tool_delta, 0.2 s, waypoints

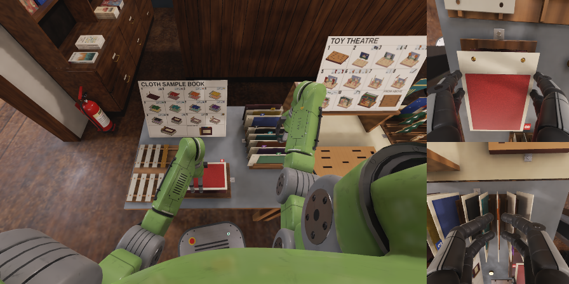R 306 670 416, 0 100 0, 1 0 -100, 12, tips 18 -15 147, 18 14 146, -18 14 146, -18 -14 147. L -72 772 270, 0 100 0, -1 0 100, 124, tips 18 70 148, 18 -70 147, -18 -70 147, -18 70 147. Base. Head -10 60. Camera 1644, 0 87 50, 100 0 0

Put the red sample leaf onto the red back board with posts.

R500500500500500500499i500500500m500500500r500500500 L500501504500500501485t500476504i500538505m500538505r500461504 B500500500
